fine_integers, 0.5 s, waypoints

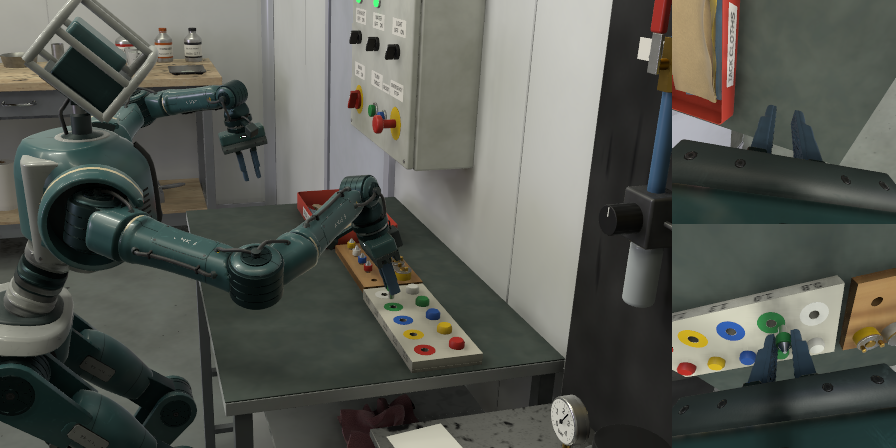R 591 -221 62, 33 0 -94, -1 100 0, 18. L 402 333 143, 21 0 -98, -98 0 -21, 20. Base. Camera 138 -1499 679, 24 91 -34, 97 -25 1
59133,-22083,6230,-137,28003,-32,1796,40204,33333,14258,-21093,21077,-2178,2029,0,0,0

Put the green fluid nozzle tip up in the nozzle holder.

59085,-23422,5914,-128,28010,-66,1497,40205,33338,14259,-21091,21076,-2175,2029,-5,28,1
